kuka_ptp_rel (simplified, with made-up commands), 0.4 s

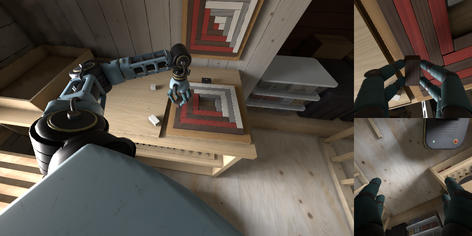R joints 116 99 -97 135 101 -106 -52, 310 -350 210, 0 0 -100, 0 100 0, 112, tips 19 -66 131, 19 66 131, -19 66 131, -19 -66 131. L joints 59 63 -59 106 -102 96 -43, 457 302 89, -1 -1 -100, 15 -99 0, 24, tips 18 19 131, 19 -21 131, -19 -20 131, -19 20 131. Torso joints 603. Base. Head 38 55. Camera 112 47 552, 45 35 -82, 61 -79 0

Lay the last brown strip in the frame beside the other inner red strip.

R: PTP_REL {A1 0.04, A2 0.03, A3 0.05, A4 0.12, A5 0.05, A6 -0.05, A7 0.10}
L: PTP_REL {A1 5.81, A2 -18.37, A3 -3.13, A4 -19.61, A5 -5.67, A6 1.22, A7 11.64}
L: GRIP(9.3)
